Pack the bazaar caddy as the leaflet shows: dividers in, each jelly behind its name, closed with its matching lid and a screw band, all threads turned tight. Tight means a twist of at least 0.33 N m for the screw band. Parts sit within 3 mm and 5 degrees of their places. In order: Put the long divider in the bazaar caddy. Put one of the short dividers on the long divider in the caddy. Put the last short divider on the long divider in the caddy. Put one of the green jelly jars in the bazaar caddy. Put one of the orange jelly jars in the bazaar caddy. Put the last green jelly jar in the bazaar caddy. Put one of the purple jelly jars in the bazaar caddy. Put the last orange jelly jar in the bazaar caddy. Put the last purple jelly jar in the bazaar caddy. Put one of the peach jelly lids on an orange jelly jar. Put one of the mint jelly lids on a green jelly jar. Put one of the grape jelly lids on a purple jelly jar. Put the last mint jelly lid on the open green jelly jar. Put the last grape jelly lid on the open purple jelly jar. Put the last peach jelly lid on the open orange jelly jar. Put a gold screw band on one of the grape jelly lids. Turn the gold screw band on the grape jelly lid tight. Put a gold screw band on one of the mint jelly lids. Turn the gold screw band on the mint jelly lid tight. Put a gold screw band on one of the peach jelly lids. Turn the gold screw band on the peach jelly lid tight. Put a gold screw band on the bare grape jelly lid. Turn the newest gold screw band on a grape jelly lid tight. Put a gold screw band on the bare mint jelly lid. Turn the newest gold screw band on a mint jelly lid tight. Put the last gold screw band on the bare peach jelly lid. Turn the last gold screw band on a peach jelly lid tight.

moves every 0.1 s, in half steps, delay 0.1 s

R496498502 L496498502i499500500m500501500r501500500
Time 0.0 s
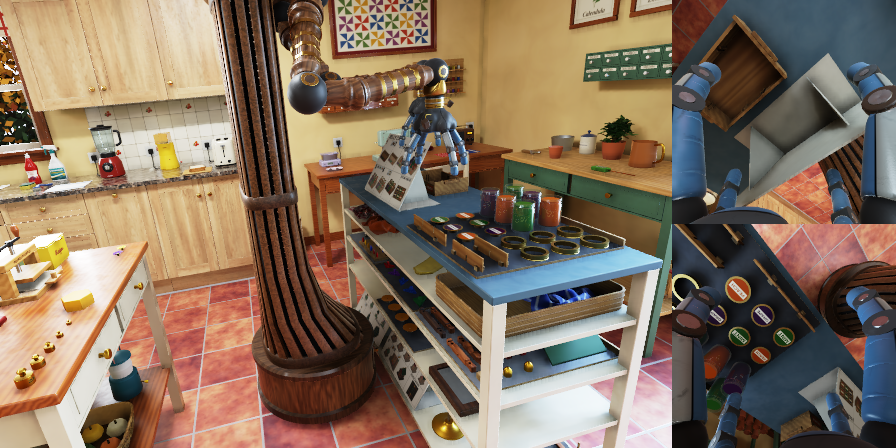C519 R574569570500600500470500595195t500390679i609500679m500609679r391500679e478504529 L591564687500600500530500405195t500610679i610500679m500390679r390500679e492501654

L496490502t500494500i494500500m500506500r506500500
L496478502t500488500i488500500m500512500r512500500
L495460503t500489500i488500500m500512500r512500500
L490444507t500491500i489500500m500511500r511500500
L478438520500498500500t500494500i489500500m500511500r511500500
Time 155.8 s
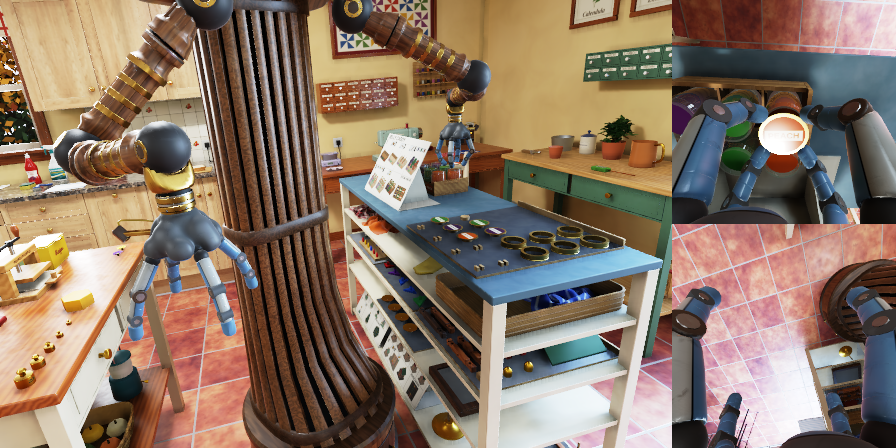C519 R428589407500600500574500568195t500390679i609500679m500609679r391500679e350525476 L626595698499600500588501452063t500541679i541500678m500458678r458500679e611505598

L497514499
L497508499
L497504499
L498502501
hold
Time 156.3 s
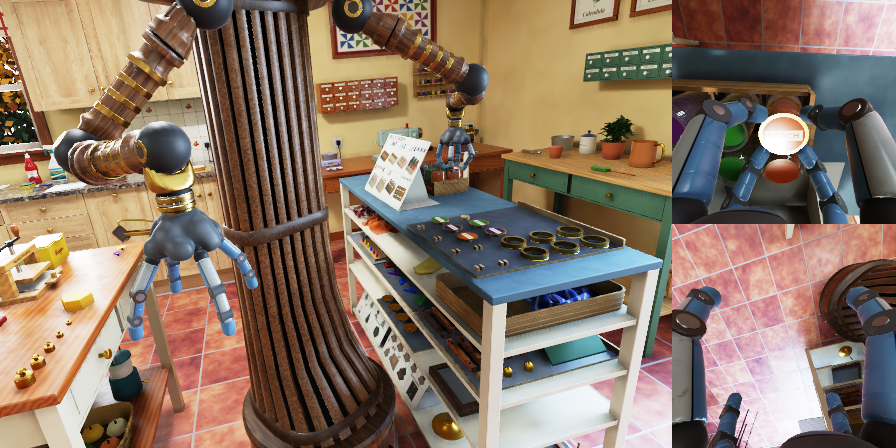C519 R428589407500600500574500568195t500390679i609500679m500609679r391500679e350525476 L626600698500600501588501452063t500541679i541500678m500458678r458500679e610507598

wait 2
Li499500500m500501500
Lt500501500i499500500m500501500r501500500
L496498500i501500500m500499500r499500500
Lt500502500i502500500m500498500r498500500
Lt500502500i503500500m500497500r497500500
L498498501t500503500i503500500m500497500r496500500
Lt500506500i505500500m500495500r495500500
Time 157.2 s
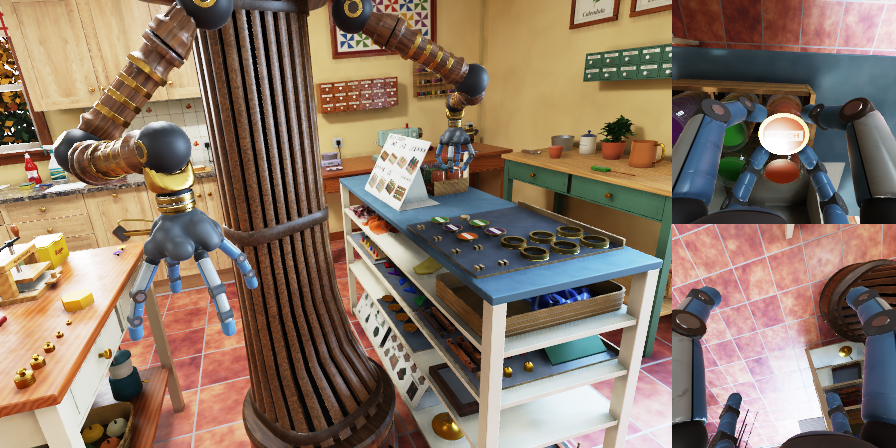C519 R428589407500600500574500568195t500390679i609500679m500609679r391500679e350525476 L626600698500600500587500452067t500543679i543500679m500456679r457500679e610507598

hold
Lt500503500i503500500
hold
hold
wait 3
L499484498
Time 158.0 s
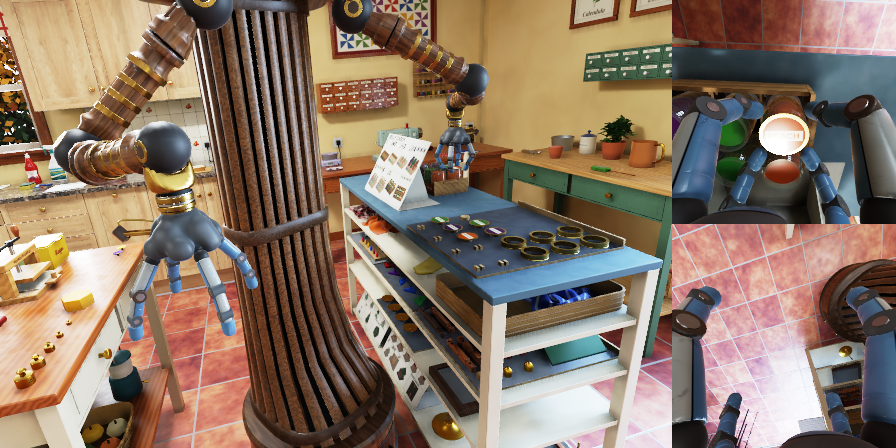C519 R428589407500600500574500568195t500390679i609500679m500609679r391500679e350525476 L626600698500600500587500452078t500549679i548500679m500451679r452500679e610507598

L498472492
L503464474
L505462451500502500500e513482449
L512470420
L512484398498502501500
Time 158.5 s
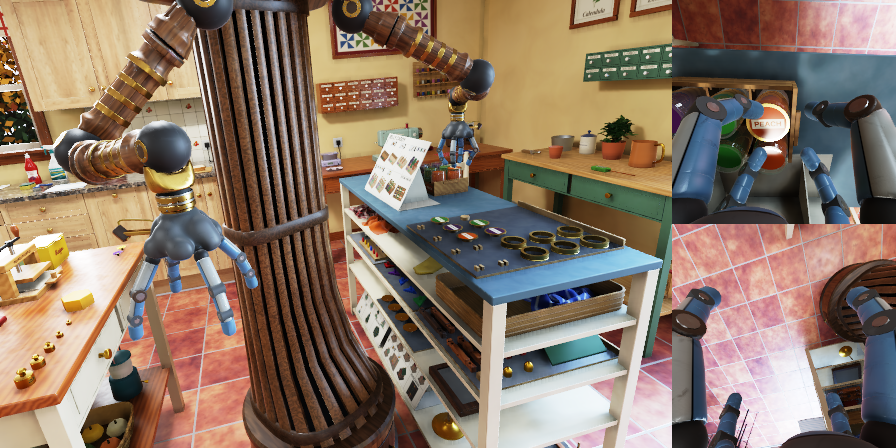C519 R428589407500600500574500568195t500390679i609500679m500609679r391500679e350525476 L628592690500600501587500451078t500549679i548500679m500451679r452500679e612504591

L504496386498504501500
L494504383e481502389
L482508382498504501500e474500388
L474508384e465502388
L468510384498502501500e459502389
